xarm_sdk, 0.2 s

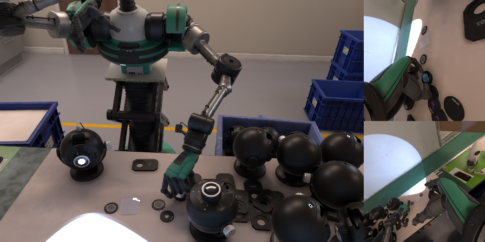R 457 1 410, 50 66 -56, 70 -68 -18, 96, tips 15 -12 123, 21 106 124, 4 106 125, -13 107 122, -28 104 102. L 691 261 10, 25 21 -95, -64 77 0, 20, tips 17 -22 106, 17 -70 108, 6 -44 66, -10 -41 59, -21 -40 54. Camera 1274 287 652, -84 -4 -54, -6 100 1
right.set_servo_cartesian([457.0, 0.9, 409.7, -161.8, -53.8, 31.0])
right.set_gripper_position(850)
right.move_thumb(14.9, -12.0, 123.1)
right.move_index(21.1, 105.6, 124.2)
right.move_middle(3.9, 106.3, 125.3)
right.move_ring(-12.6, 106.7, 121.6)
right.move_little(-28.1, 104.4, 102.2)
left.set_servo_cartesian([691.0, 260.7, 9.5, -179.9, 19.0, -140.5])
left.set_gripper_position(176)
left.move_thumb(16.8, -22.2, 106.4)
left.move_index(16.8, -70.3, 108.1)
left.move_middle(6.3, -43.8, 65.9)
left.move_ring(-9.9, -40.8, 58.7)
left.move_little(-21.3, -40.0, 53.6)

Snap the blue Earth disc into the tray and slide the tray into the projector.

right.set_servo_cartesian([457.2, 1.0, 409.6, -161.8, -53.8, 30.9])
left.set_servo_cartesian([691.2, 260.7, 10.2, -179.8, 19.0, -140.5])
left.set_gripper_position(46)
left.move_thumb(16.8, -24.0, 106.0)
left.move_index(18.0, -66.0, 106.1)
left.move_middle(6.3, -43.7, 65.3)
left.move_ring(-10.3, -41.7, 57.6)
left.move_little(-20.9, -39.8, 53.6)
